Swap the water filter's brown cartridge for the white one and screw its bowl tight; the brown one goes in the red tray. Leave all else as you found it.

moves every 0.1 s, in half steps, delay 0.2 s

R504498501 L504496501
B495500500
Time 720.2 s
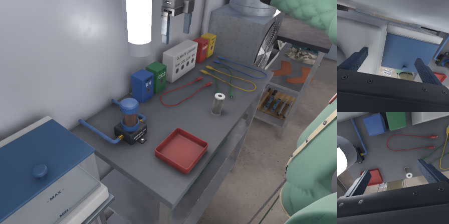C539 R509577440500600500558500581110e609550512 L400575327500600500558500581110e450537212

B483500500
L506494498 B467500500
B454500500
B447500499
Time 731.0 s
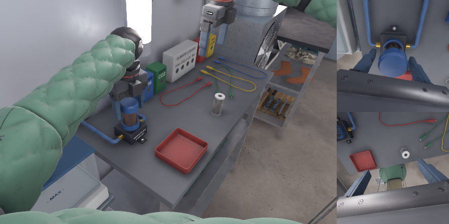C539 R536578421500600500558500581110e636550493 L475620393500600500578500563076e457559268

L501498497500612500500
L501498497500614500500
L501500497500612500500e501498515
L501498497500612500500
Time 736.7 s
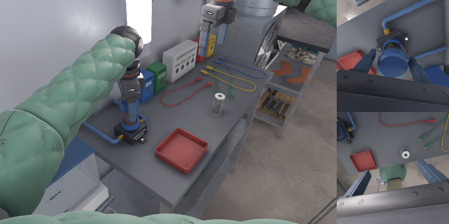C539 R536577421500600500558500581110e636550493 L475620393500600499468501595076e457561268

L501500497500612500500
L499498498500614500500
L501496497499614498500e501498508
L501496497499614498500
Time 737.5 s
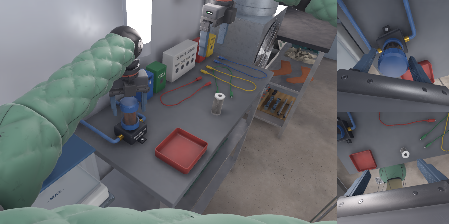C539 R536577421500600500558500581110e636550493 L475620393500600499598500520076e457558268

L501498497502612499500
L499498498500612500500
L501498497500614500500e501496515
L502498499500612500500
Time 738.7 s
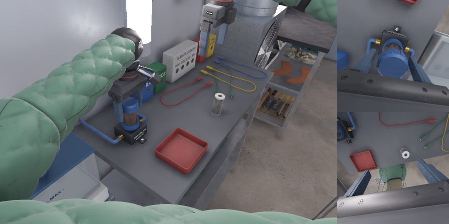C539 R536577421500600500558500581110e636550493 L475621393500600500437500422076e457555268

L499496498500532500500
hold
L501494497500496500500
L501492497500462500500
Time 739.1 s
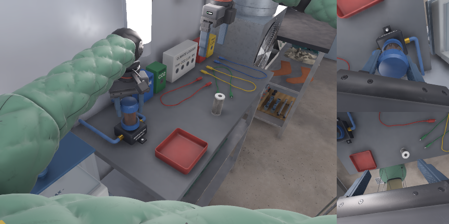C539 R536577421500600500558500581110e635550493 L475621393500600499406500466056e457554268

L501488497500422500500
L501486497500396500500e501504508
L501486497500388500500e501504508
L501486497500388500500e501504508
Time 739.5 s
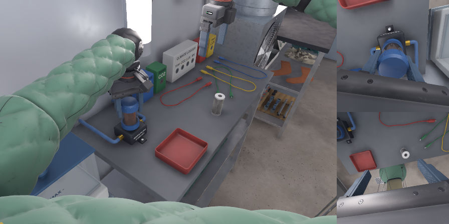C539 R536577421500600500558500581110e636550493 L475621393500600499419500442056e457555268

L501486497500390500500e501506508
L501486497500388500500e501506508
L501486497501388502500e501506508
L501486497501388502500e501512510
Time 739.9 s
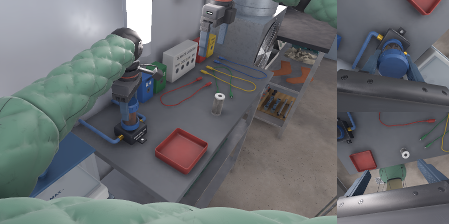C539 R536577421500600500558500581110e636550493 L475621393500600500486500401056e457555268

L501486497500386500500e501512510
L501486497500386500500e501510510
L502486499500388500500e501508510
L502486499500386500500e501508510
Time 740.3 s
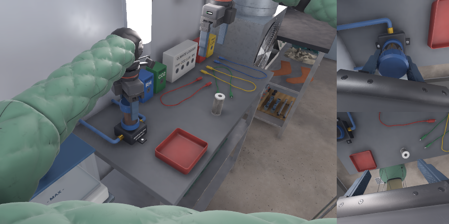C539 R536577421500600500558500581110e636550493 L475621393500600500563500422056e457556268

L501486497500386500500e501506510
L501486497500388500500e501508510
L501486497500388500500e501506515
L501486497500388500500
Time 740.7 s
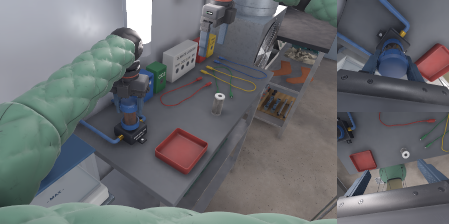C539 R536577421500600500558500581110e636549493 L475621393500600500600500492056e457557268

L499486498500388500500
L499486498500388500500
L499486498500386500500e502506512
L499488498500384500500e501504510
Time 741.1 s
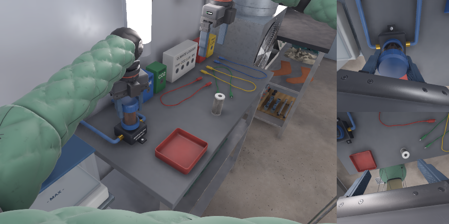C539 R536577421500600500558500581110e635550493 L475621393500600500574500567056e457559268

L499488498500386500500e501506510
L499488498500390500500e502514512
L499488498500400500500e502512512
L499488498500436500500e501508510
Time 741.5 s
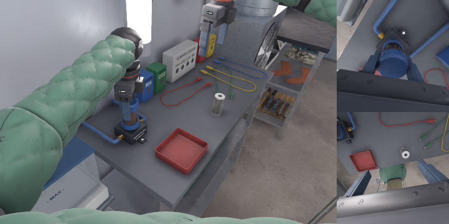C539 R536577421500600500558500581110e636550493 L476621393500600500511500599056e457560268

L499488498498476501500
hold
L499488498500500500500
hold
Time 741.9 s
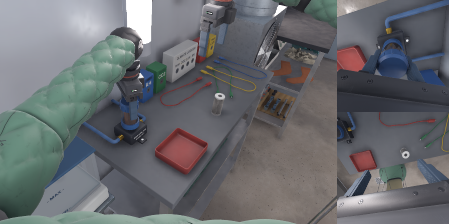C539 R536577421500600500558500581110e636550493 L476620393500600500455500589056e457561268

hold
L499488498500500500520
hold
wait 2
L503502497500508500500
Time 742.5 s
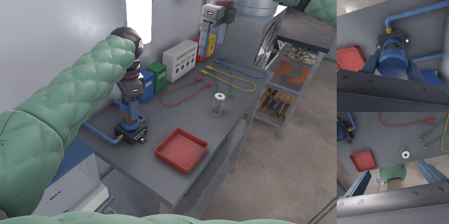C539 R536577421500600500558500581110e636550493 L475620393500600500454500589067e457561268

L501502497500544500500
L501500497500584500500e501498508
L501498497500606500500
L501496497500612500500
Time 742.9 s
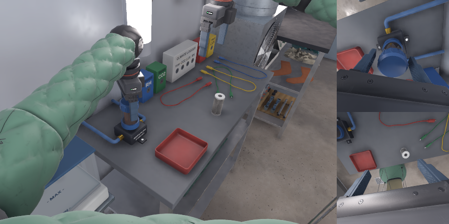C539 R536577421500600500558500581110e636550493 L475619393500600500459500591076e457561268

L501500497500612500500e501500515
L501498497500612500500
L501496497500612500500
L501498497500612500500e500494513
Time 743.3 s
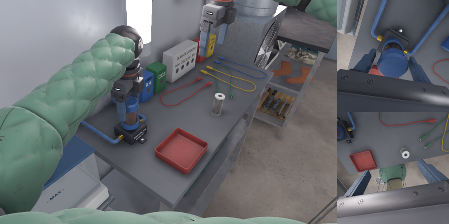C539 R536577421500600500558500581110e636550493 L475620393500600500543500590076e457559268

L502498499500612500500
L502496499500612500500
L501496497500614500500e501502510
L501498497500612500500
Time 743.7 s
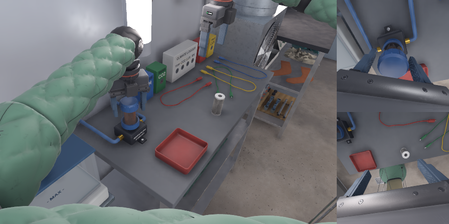C539 R536577421500600500558500581110e635550493 L475620393500600500591500541076e457557268

L501498497500614500500e501498508
L501500497500612500500
L499496498500614500500e501500508
L501498497500612500500
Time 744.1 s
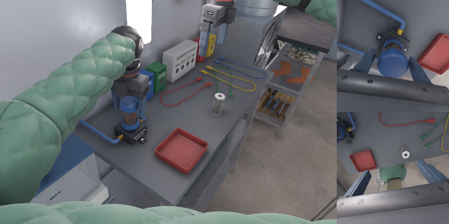C539 R536577421500600500558500581110e636550493 L476620393500600500588500452076e457557268

L502498499500612500500e500494513
L501500497500614500500
L501496497500612500500
L501496497500612500500e501502508
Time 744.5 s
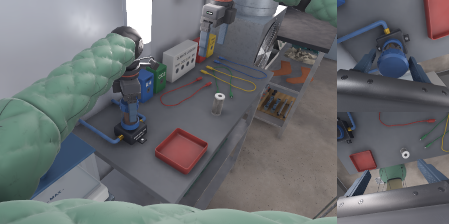C539 R536577421500600500558500581110e636550493 L475620393500600499525500403076e457555268

L502498499499612498500
L502498499501612497500e501502508
L501498497502610499500
L501496497500598500469
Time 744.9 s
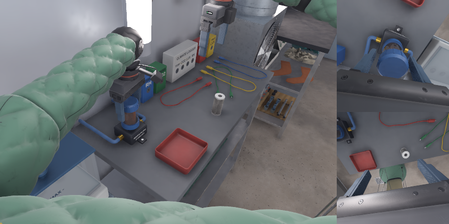C539 R536577421500600500558500581110e636550493 L475620393500600499446499416076e457554268

L501498497500558500500
hold
hold
hold
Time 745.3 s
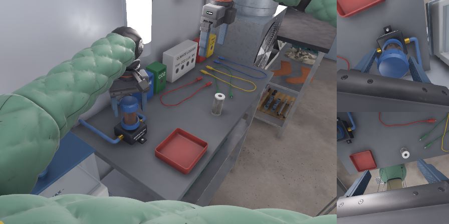C539 R536577421500600500558500581110e636550493 L475620393500600499407500464066e457554268

hold
L501496497500486500500
L501492497500448500500e501502508
L501488497500410500500e501500508
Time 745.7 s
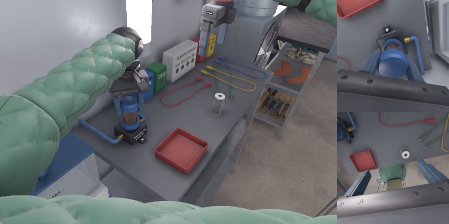C539 R536577421500600500558500581110e636550493 L475620393500600500407500464055e457554268

L501488497500392500500e501504508
L501488497500390500500e501508508
L501488497500390500500e501508508
L501488497500386500500e501508510
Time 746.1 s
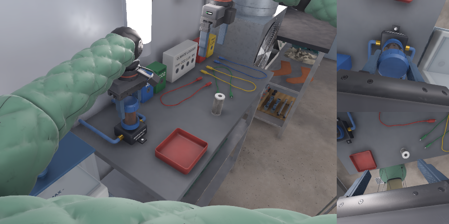C539 R536578421500600500558500581110e636549493 L475620393500600500446500416055e457554268

L501488497498386501500e501504515
L501488497498386501500e501504515
L501488497498386501500e501512510
L501488497498386501500e501510510
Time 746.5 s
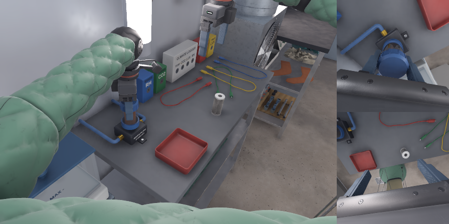C539 R536577421500600500558500581110e636550493 L475620393500600500514500401055e457555268

L501488497500386500500e501508510
L501488497500388500500e501508510
L502488499500388500500e501508510
L502488499500386500500e501506515
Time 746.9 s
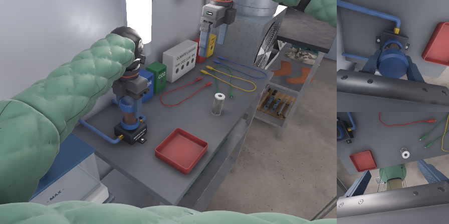C539 R536577421500600500558500581110e636550493 L475620393500600500587500451055e457556268

L502488499500386500500
L499488498500390500500
L499488498500388500500e502508512
L499488498498386501500e501506510
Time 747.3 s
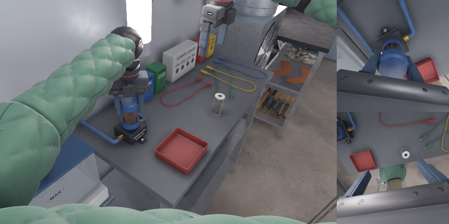C539 R536578421500600500558500581110e635550493 L475620393500600500598500520055e457557268

L499488498498386501500e501510510
L499488498500386500500e501510510
L499488498500386500500e501508510
L499488498500390500500e501508510
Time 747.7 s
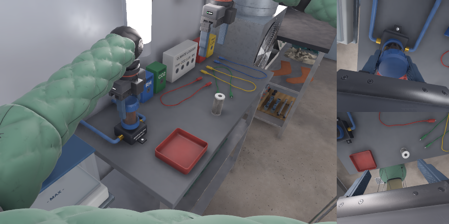C539 R536577421500600500558500581110e636550493 L476620393500600500543500590055e457558268

L499488498500388500500e501510510
L499488498498408501500
L501498497498450501500
hold
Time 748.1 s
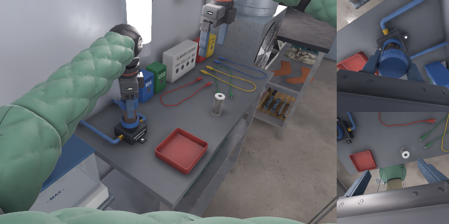C539 R536577421500600500558500581110e636550493 L475618393500600500466500594055e457559268

hold
hold
L503484497
R499498496 L503464497
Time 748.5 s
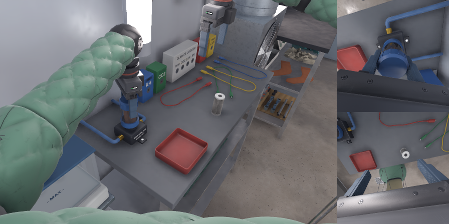C539 R536577421500600500558500581110e635550493 L475619393500600499454501589055e457560268

R489502491501502502500 L501436497
R474510486503504503494 L501418497
R449520475504506505500 L499404496e499458509
R427530466504510507488 L495404491e499456503
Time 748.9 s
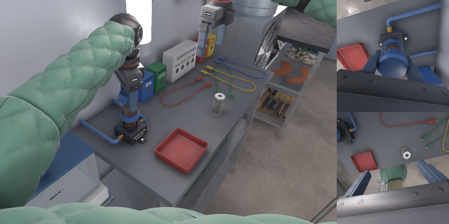C539 R534578420499600500559500581110e634550493 L475610393500600499454501589055e457557268

R411536461506512506500 L480416473e499466484
R406538460507512508495 L467438452e499480465
R405538456507512508500 L450462428e499494435
R407538458508512510495 L441482412e501500417
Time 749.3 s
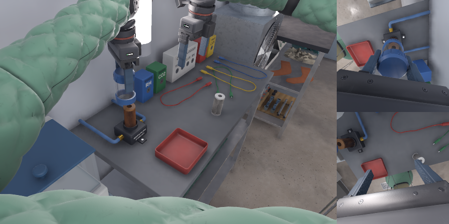C539 R518585414496600504565500576093e620553489 L473592389500600499454501589055e457548266

R407542458510512509500 L434494404
R406540460510514509494 L434494406
R411544463507514508500 L438496411
R414550464507512508496 L442496416e511506427
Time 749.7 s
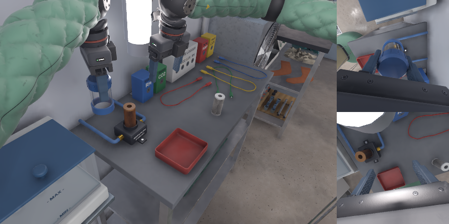C539 R498594405491599511571499570082e602556481 L460589371501600500455500589055e457547248

R419552468509512508500 L455496437e509502446
R426548470509512508500 L471496459e506500473
R449542479506508506500 L490498482
R469528489504504505500
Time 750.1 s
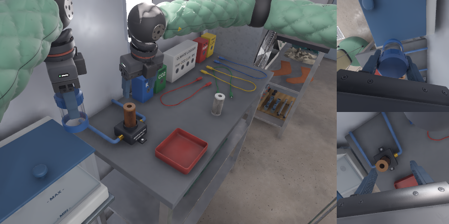C539 R482603398488598516577499564078e585559471 L449589357501600500454500589055e460547231

R489510498
R499500498499500503497 L504494501
R504496499499500503497
R504496499500500500500
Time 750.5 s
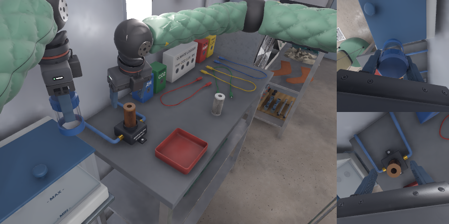C539 R474611395486597520580499561078e579562465 L448589354500600499455501589055e461547230

hold
hold
hold
hold
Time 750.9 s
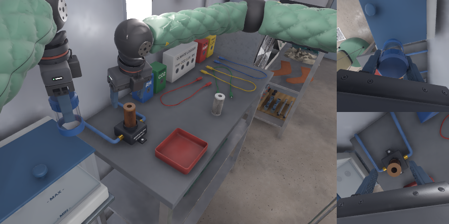C539 R474610394485597520580500561075e578562465 L447589354500600499454501589055e461547229

hold
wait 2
R504496501 L504496501
R506494500 L505496502
hold
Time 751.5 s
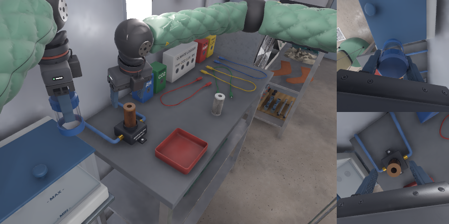C539 R474610395485597520580500561075e579562465 L447589354500600499454501589055e461547229

hold
hold
R502506499500500500497
R502518499500500500493
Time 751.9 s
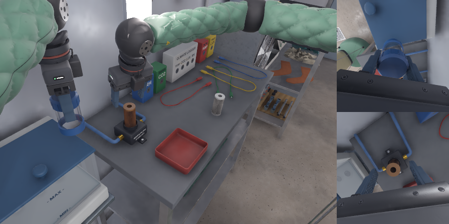C539 R474610395485597520580500561075e579562466 L448589354500600499454501589055e461547230

R502536499 L504496501
R502548499500500500495
R504554499
R504550499
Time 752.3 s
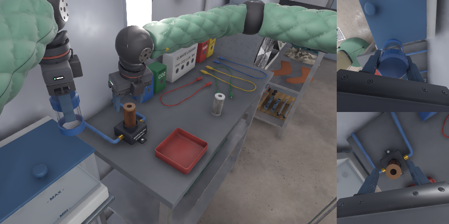C539 R474616395486597520580499561063e579564465 L448589354500600499454501589055e461547229

R504532499
R503518501501500502465
R503508501
hold
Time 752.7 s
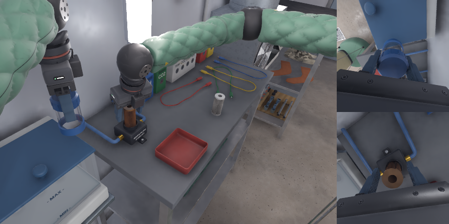C539 R474625394486597520580499561053e579569465 L448589354500600499454501589055e461547229

R504500499
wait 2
R502486499500500500490
R504468499
R509442497
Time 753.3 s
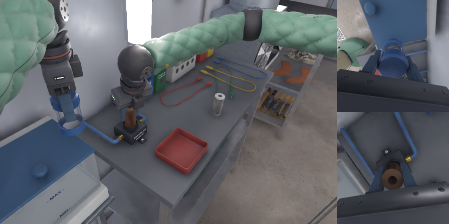C539 R474626394485597520580500561035e579570465 L448589354500600499454501589055e461547230

R521428493
R544438481
R566464469
R582496462
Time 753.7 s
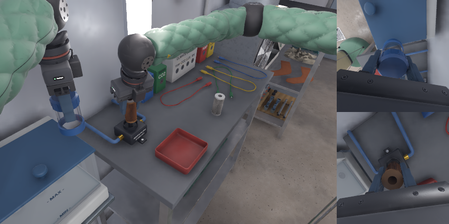C539 R475619394485597520580500561035e580565466 L448589354501600499454501589055e461547229

R590516459
R596528455
R596528455
R593526456
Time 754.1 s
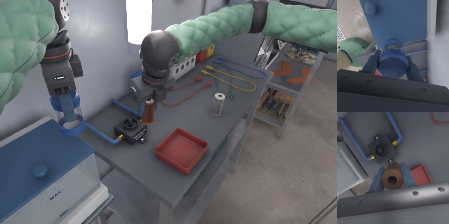C539 R489613387485597520580500561035e584565469 L448589354500600499454501589055e461547230

R583522459
R567518467
R544512481
R521504493
